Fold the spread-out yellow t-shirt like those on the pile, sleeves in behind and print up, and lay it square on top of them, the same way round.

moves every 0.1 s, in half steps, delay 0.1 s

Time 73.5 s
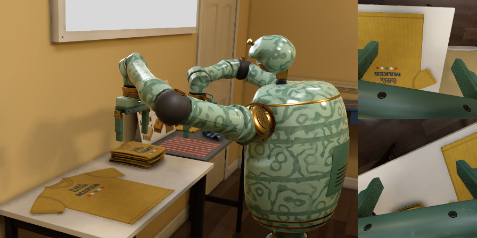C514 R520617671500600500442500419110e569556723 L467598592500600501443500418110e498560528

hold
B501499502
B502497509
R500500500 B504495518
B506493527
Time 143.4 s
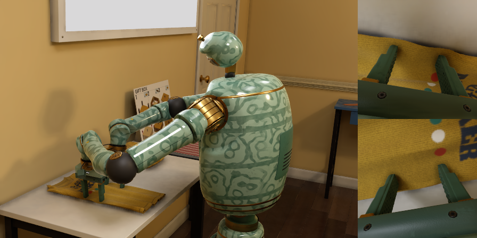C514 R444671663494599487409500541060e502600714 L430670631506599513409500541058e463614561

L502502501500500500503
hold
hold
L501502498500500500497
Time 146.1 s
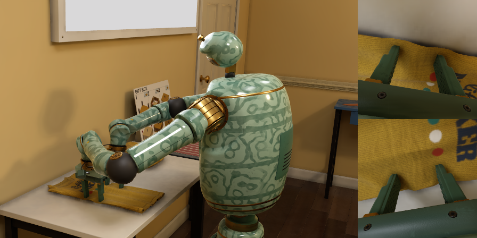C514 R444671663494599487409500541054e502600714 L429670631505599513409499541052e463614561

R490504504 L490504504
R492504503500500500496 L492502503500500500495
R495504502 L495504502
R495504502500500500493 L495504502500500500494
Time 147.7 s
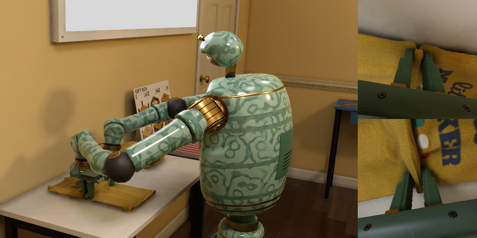C514 R439671665495599487409501541016e501600709 L424670633506599513409500541015e461615565

hold
R497506503500500500500
R497506501500500500496 L500504500498500499495
R499506502500500500496
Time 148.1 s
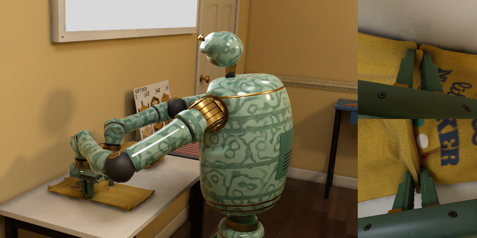C514 R438671665494599487409500541009e501600709 L424670633506599513409500541007e461615565

R499506502 L500504500500500500500
hold
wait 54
R499502502 L498500499
R499500502501500503500 L498498499499500502500
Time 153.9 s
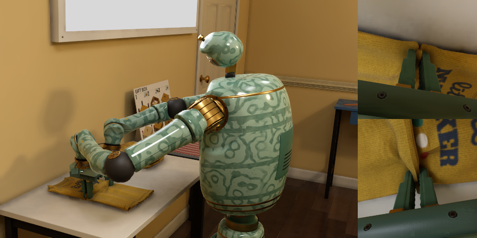C514 R438671665494599487409500541009e501600709 L424670633505599513409500541007e461615565

R497494503503500503500 L498492499501500503500
R497486503502500505500 L498484499503500503500
R497478503502500505500 L496478500502500505500
R496474505503500508500 L493474501503500508500
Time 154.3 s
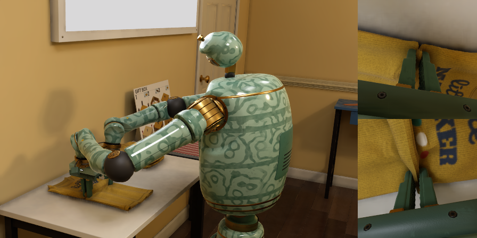C514 R438669666492599488409498541008e501599711 L424668633504599514409498541007e461614564

R493470506503500508500 L490470502503500508500
R491466507503500508500 L490466504503500508500
R488462508503500508500 L487462505504500510500
R485460509504500510500 L484460506504500510500
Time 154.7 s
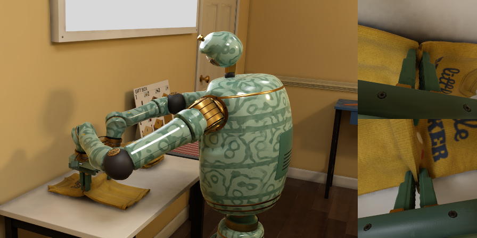C514 R436663667487599490409492541008e501595714 L421662634498599516409492541007e460612563

R483458510504500510500 L482458508505500509500
R481456509504500510500 L479456509504500510500
R478454511504500510500 L478454511504500510500
R478452512504500510500 L478452512504500510500
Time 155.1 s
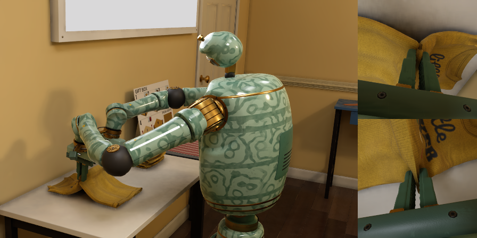C514 R432654669479598494410483541008e500589716 L417652635490598520410483540007e459609563

R478450512504500510500 L476450512504500510500
R475448513505500509500 L475446513504500510500
R474448515505500509500 L475446513505500509500
R477446514504500510500 L476446516505498509500
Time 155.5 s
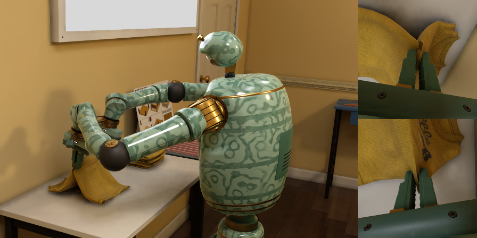C514 R426643672472596497412475540008e500582716 L412641638483596523412475540007e457605565

R479444515504500510500 L479444515502500510500
R480442516503500508500e502476501 L480442516502500510500
R484442517503500508500e502478505 L482442516503500508500
R488442519503500508500 L485440520503500508500
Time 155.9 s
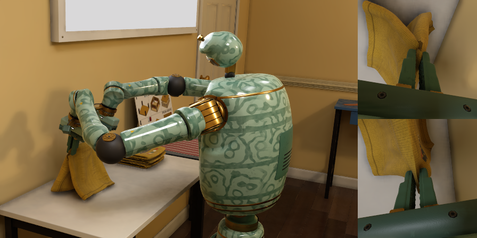C514 R421630676466594500413468539008e500576716 L407629642477594525414468539007e454601568

R489442521503500508500 L489440521503500508500
R492444525502500505500 L493444523504500506500
R496446526503500503500 L496446526503500503500
R499448530503500503500 L499448528501500503500
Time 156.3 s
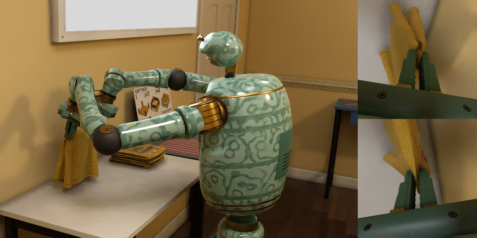C514 R419618681461592502415463538008e501570719 L404616646472592528415463538007e451596573

R503450534 L503450534501500503500
R506454537 L506454537
R506462537 L508462538501500503500
R508470538499500502500 L508470538
